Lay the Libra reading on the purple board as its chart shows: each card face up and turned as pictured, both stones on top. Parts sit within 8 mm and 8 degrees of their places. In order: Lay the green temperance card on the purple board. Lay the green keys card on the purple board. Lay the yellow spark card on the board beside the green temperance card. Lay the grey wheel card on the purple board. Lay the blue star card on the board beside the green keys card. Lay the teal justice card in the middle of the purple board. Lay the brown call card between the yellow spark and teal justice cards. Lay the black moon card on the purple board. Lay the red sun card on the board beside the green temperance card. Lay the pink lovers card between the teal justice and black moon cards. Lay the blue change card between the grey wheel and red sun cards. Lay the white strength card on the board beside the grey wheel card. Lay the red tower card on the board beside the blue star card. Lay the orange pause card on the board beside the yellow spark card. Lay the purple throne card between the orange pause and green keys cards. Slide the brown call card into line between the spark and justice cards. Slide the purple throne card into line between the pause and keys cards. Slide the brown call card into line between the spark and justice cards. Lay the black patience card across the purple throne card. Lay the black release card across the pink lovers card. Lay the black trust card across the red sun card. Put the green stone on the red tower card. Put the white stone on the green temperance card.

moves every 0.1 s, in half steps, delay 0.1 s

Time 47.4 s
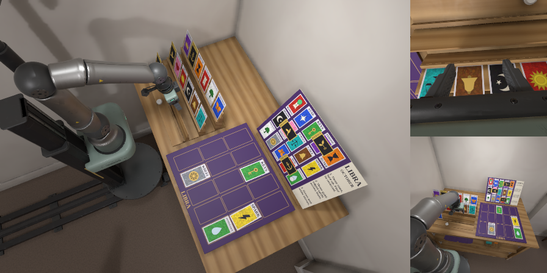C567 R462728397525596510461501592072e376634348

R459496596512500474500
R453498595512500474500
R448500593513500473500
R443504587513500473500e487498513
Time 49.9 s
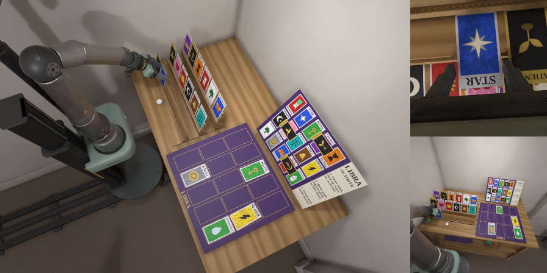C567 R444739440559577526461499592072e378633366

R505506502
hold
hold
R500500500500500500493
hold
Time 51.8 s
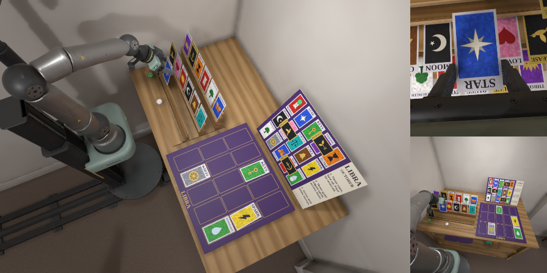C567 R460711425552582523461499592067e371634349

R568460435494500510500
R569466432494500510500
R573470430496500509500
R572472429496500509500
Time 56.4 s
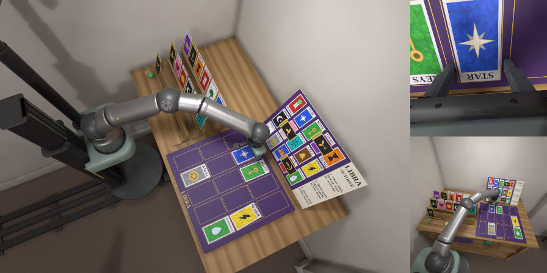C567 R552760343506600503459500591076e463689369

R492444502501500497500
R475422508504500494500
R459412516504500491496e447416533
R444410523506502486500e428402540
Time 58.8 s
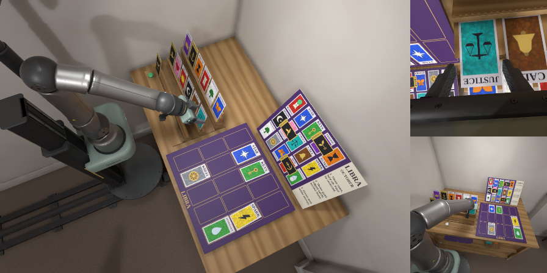C567 R491727374554581522462500592072e381633356

R503504501
R505510502
R508512503
R507510501
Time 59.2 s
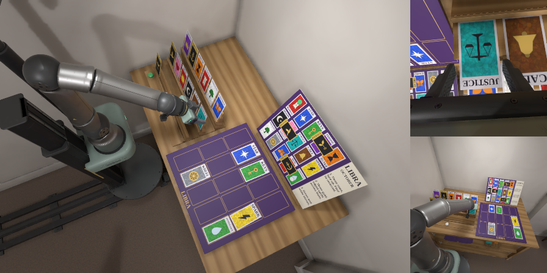C567 R492728374554581522462500592072e383633358

R505506502
hold
hold
R501506502
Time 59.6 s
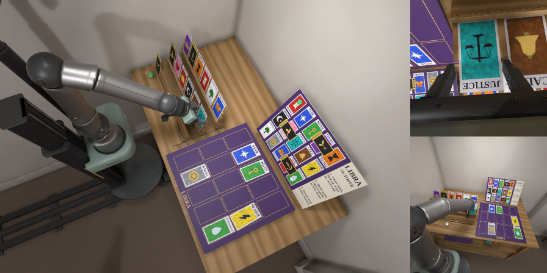C567 R492729374554581522462500592072e384633359

R504510503
R504508503
hold
hold
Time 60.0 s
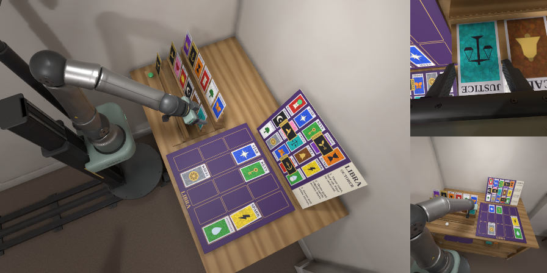C567 R493731375554581522462500592072e386633361

R500500500502500499493
hold
hold
hold
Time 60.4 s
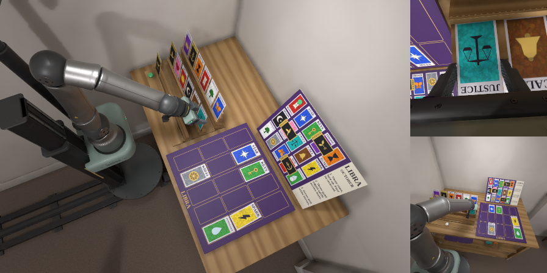C567 R493731375554581523462500592067e385633361

R500478500
R500456500
R495450494
R496458482499500503500e475500463
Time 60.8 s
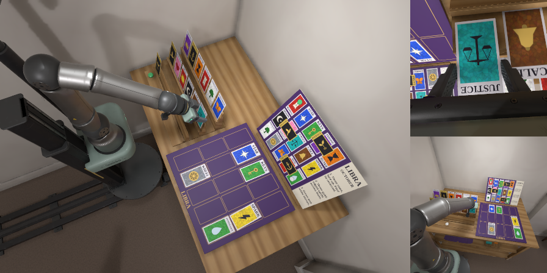C567 R492723374554581523462500592067e381633356

R511476454496500509500
R526502431494500514500
R539522420491500522500
R542530414487500529500
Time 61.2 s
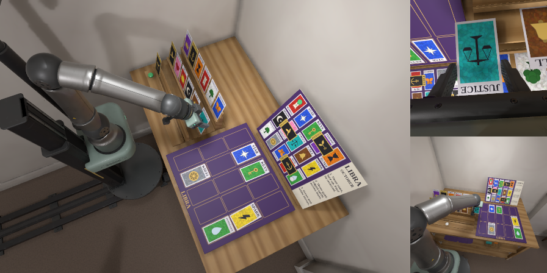C567 R497722360545587519462500592067e390634366

R546536417485498532500
R544538413486498534500
R543540416486500534500
R543538416485500532500
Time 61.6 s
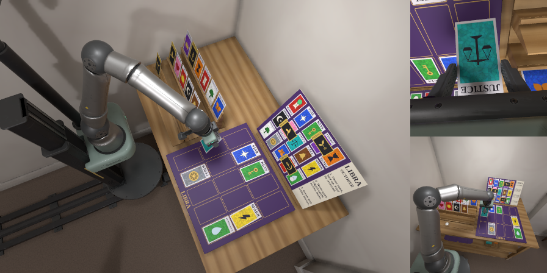C567 R507730342521597509461500592067e421646380

R545534415485500532500
R545534415486500534500
R544534418485500532500e608596462
R544536418487498531500e598602449
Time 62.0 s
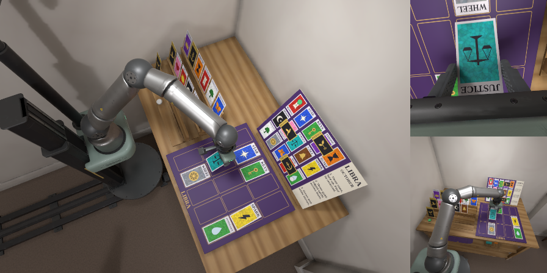C567 R517738323495600498460500592067e446665375

R540542424487498529500e587602437
R535548431488500526500
R525546456492500515500
R513540478496500506500
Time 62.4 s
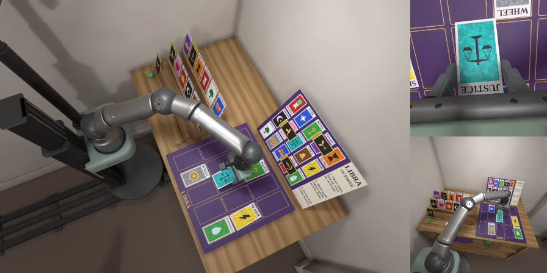C567 R525748309476596490460499592067e461686362

R506520495
hold
R500500500
R500500500
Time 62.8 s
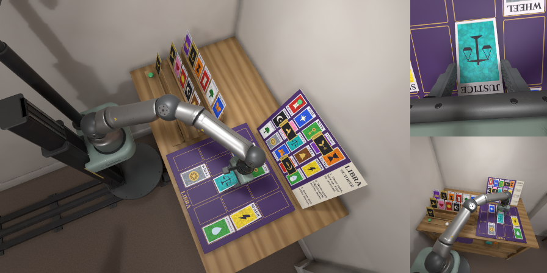C567 R525751308475596489460500592067e462688361

R500500500
R501510502
R501522502
R504528503
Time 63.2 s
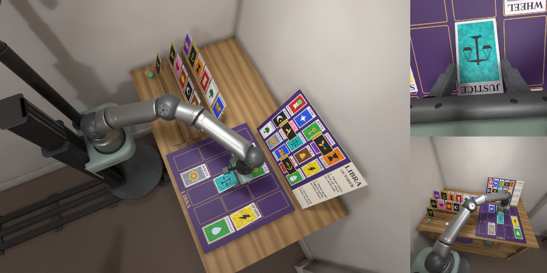C567 R525753308475596489460500592067e463689361

R509528504
R511528504
R508522503
R504512503
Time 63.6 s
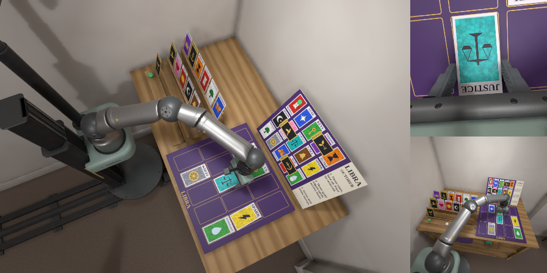C567 R527759309475596489460500592067e464692361

R501506502500498500509
R501502502
hold
hold
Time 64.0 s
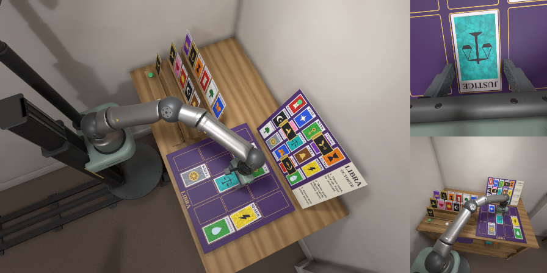C567 R527759309475596489459500591076e464692361

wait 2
R499474503
R494448510501500497500
R478436531503502492500e471440541
R465434555506502486496e452416566
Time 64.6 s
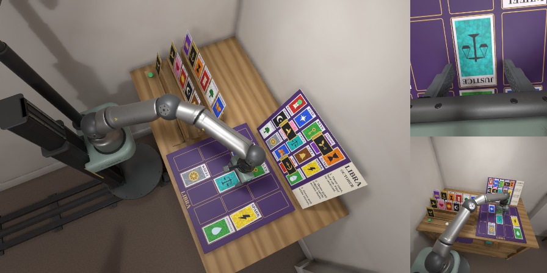C567 R525750312478597490460500592076e461685365

R456438573508500480500e433402571
R452448578511500477500e417400566
R451456580510500475500e408404557
R449458581510500475500e400410545
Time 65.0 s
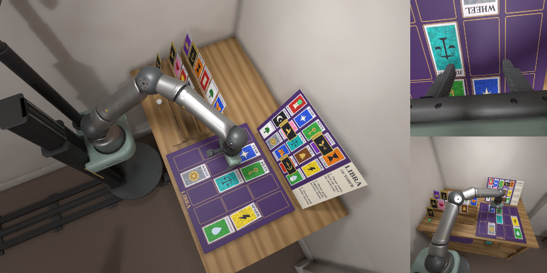C567 R515738329496600497460501592072e443663379

R450460583511500477500e393418533
R451462585513502476500e387424520
R449464586513502476500e380430506
R449464586510500475500e374436489
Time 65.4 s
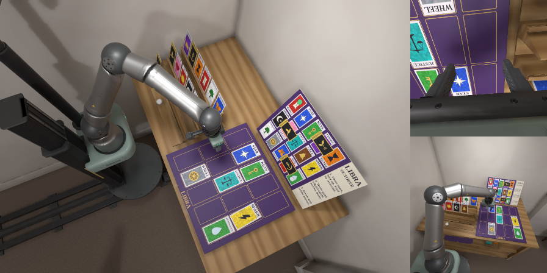C567 R503730348515599506461500592072e417645384

R451466585510500475500e372442467
R452468582511500477500e375450437
R453472577510500479500e387460393
R457478575511500481500e405476358
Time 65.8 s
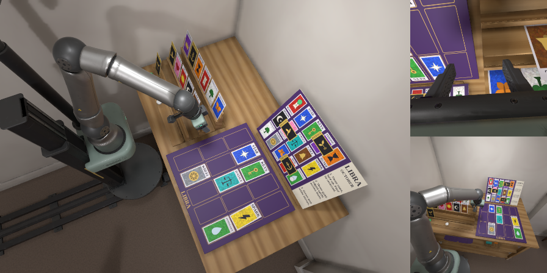C567 R492723366533593513461501592072e390634369

R459478579512500479500e423494362
R457478588511500477500e434506394
R461484584509500478500e452506444
R474502573506500486500e480500487
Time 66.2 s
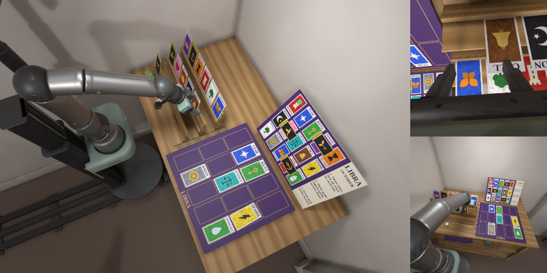C567 R483719385549585520461500592072e376634346

R493518553504500494500
R508528530
R512524510502500499500
hold
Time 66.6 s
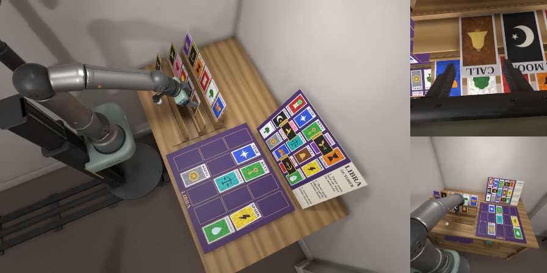C567 R484723392551583522461500592072e378633351

hold
R500500500
hold
R503502501
R504508500
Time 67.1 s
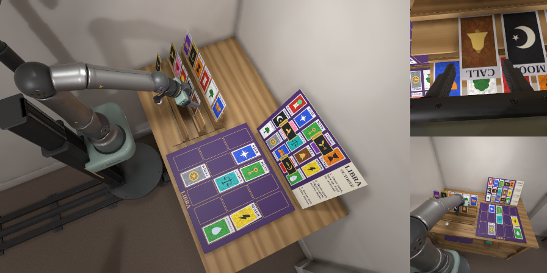C567 R484724392551583522461500592072e379633351

R505512502
R506512504
R505508502
hold
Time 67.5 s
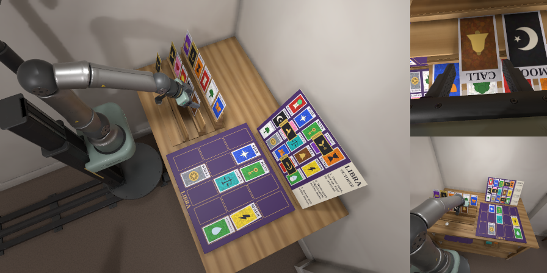C567 R485726393551583522461500592072e380633354

hold
hold
R504508503
R509514504
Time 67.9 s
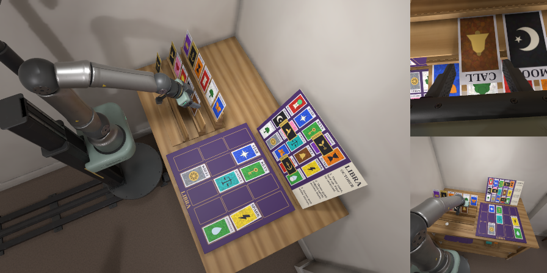C567 R485727393551583522461500592072e381633355

R512516505
R509514504
hold
R502502499
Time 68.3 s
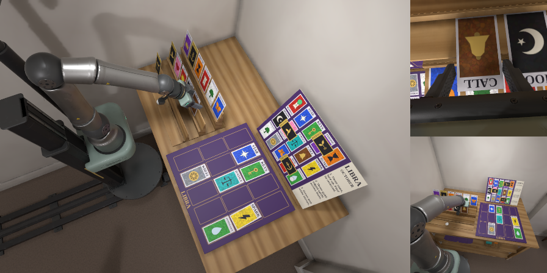C567 R487730394551583522461500592072e383633359

hold
R501500502500500500493
hold
R500500500
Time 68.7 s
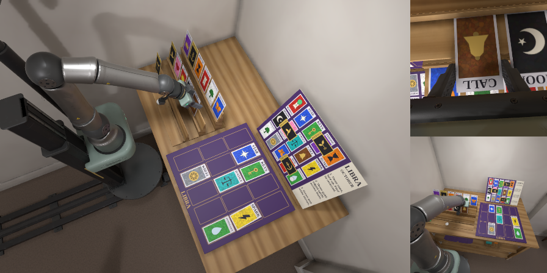C567 R487730394551583522461500592067e383633359

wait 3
R500480500
R499458498
R496452491
R496460482
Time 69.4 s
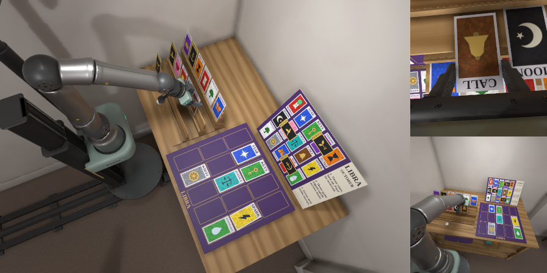C567 R487724393551583522461500592067e380633354

R509474455499500503500
R524490428498500505500
R535506413496500509500
R537514408495500512500
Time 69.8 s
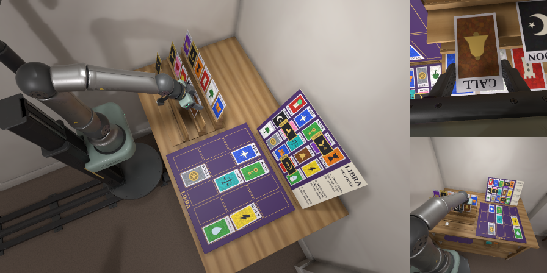C567 R490719381549585521461500592067e382633353

R539516407495500512500
R540516406495500512500
R543520407495500512500
R544524404495498512500
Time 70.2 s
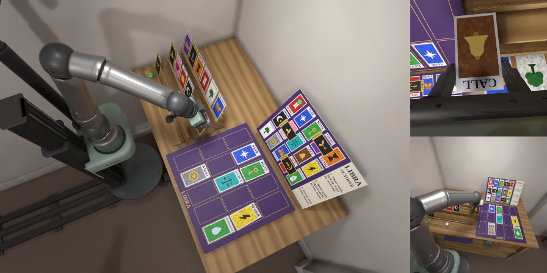C567 R498722363542589518461500592067e392635372

R540524406495498512500
R540522406493500513500
R540520406493500513500
R539520407495500512500
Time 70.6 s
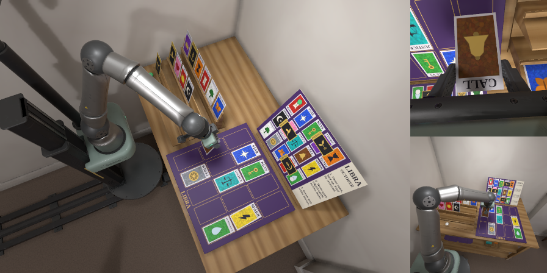C567 R508728340531594514460500592067e421646378

R540518406494500510500
R540516406494500510500
R540518406495500512500
R540520404495500512500e576566447
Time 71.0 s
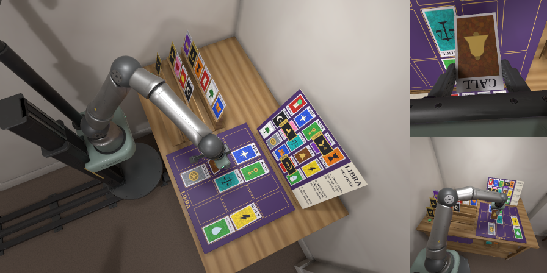C567 R517732319523597510460500592067e439657369

R539520407495500512500e571570440
R540522409495500512500e564572430
R539528412496500509500e554572424
R535534422496500509500
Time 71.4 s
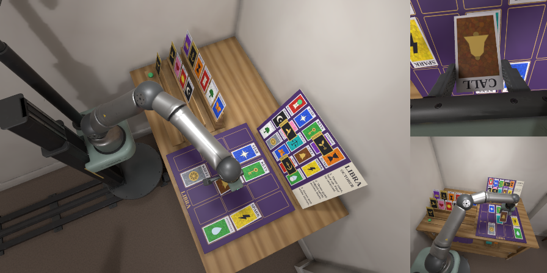C567 R526737298513599506460500591067e454674354

R524534445
R514532471498500501500
R505518488
hold
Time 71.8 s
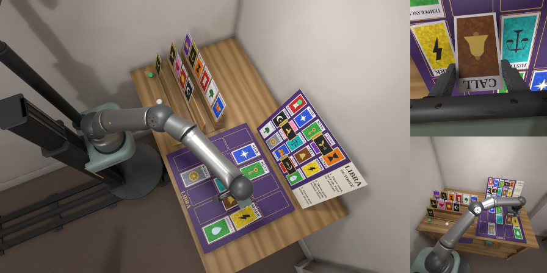C567 R531744288509599504459500591067e458682345

hold
hold
R506514504
R512530505
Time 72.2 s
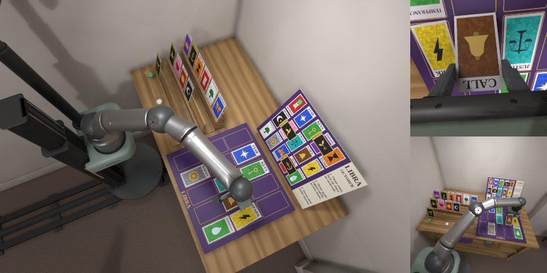C567 R531744288510599504459500591067e458682345

R521538510
R526538512
R526540512
R521538510
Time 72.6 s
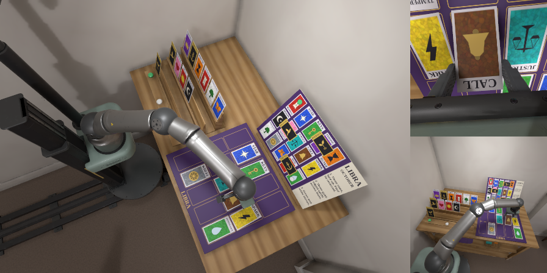C567 R536752290509599504459500591067e461688345

R517534507
R512530505
R506518504
R503506501500500500509
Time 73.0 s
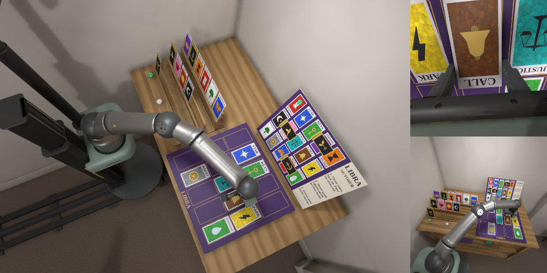C567 R539759291509599504459500591067e463692344

hold
R500500500
hold
hold
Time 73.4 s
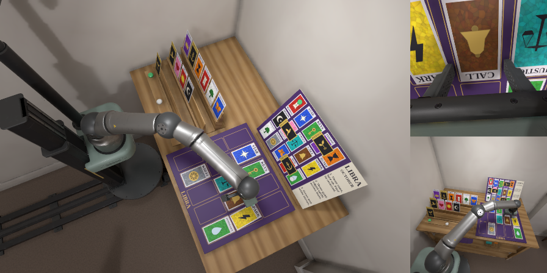C567 R539760291509599504459500591076e463692344

hold
R497474504
R493450513501500497500e492472515
R480436537e482446545
R466438562502500495496e468422570
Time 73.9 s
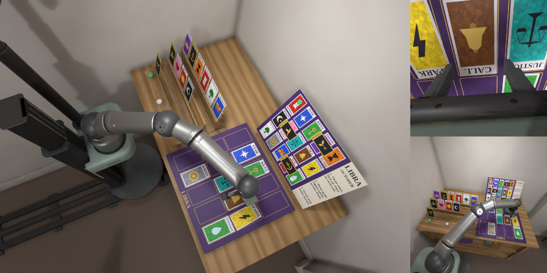C567 R538753293510599504460500591076e460685349

R456442578503500492500e456412582
R450452583504500491500e446416580
R450460588505500493500
R449464590505500493500
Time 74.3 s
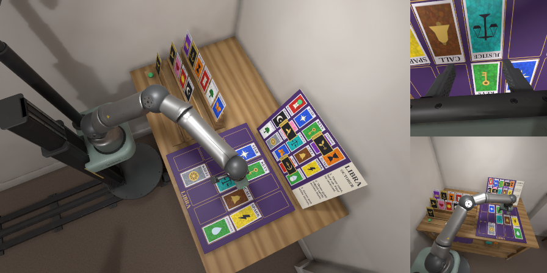C567 R528741311517598507459500591072e448666367

R449468590504500491500
R449470590504500491500e420436555
R449470590504500491500e417442548
R447472591503502492500
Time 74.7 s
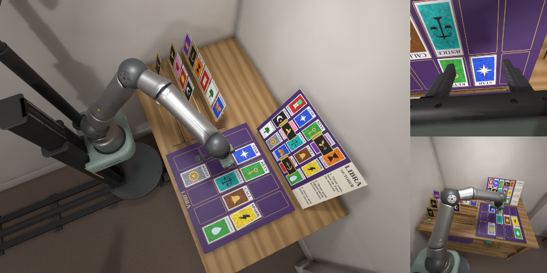C567 R516734331524596511460500591072e430651378

R446474589504502494500
R447474591505500493500
R447474591504500491500e396456498
R446474589504500491500e394460484
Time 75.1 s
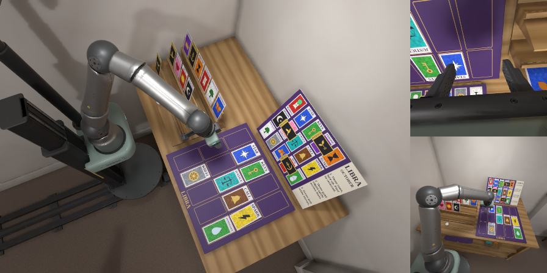C567 R504728351531594513461500592072e407640381

R447478591504500491500e394462448
R444480590504500491500e399466400
R444482590505500493500e415478370
R445484592504500491500e439494376
